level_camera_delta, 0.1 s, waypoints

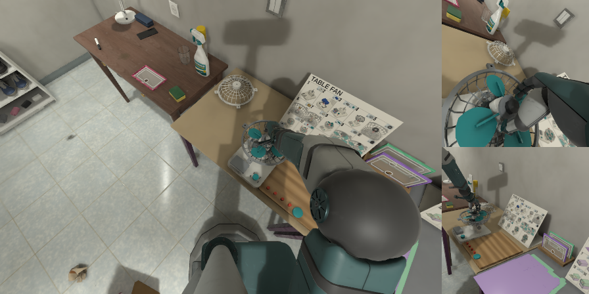R 207 698 367, 3 100 1, 13 -2 99, 70, tips 16 4 125, 21 89 125, 4 89 126. Base. Head 90 65. Camera 884, 0 91 42, 100 0 0

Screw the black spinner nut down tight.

R500464500500501500500t500499500i500500500m500500500 B500500500 E499500
